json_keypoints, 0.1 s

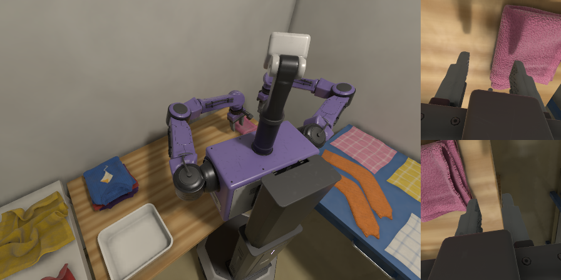R 477 -357 102, -1 5 -100, 22 -97 -6, 28. L 446 -170 68, 4 -18 -98, 21 -96 18, 52. Base. Camera -265 331 865, 62 -29 -73, -41 -91 1
{"right": {"points": [478.9, -363.9, 222.1, 472.2, -333.8, 103.7, 482.7, -380.9, 101.0]}, "left": {"points": [441.0, -149.1, 185.9, 453.2, -204.9, 74.4, 437.8, -135.6, 61.4]}, "base": [0.0, 0.0, 0.000]}

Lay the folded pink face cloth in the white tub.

{"right": {"points": [479.0, -363.5, 222.2, 472.2, -333.3, 103.8, 482.7, -380.5, 101.1]}, "left": {"points": [446.6, -167.7, 175.1, 459.4, -226.4, 65.2, 444.0, -157.5, 50.2]}}
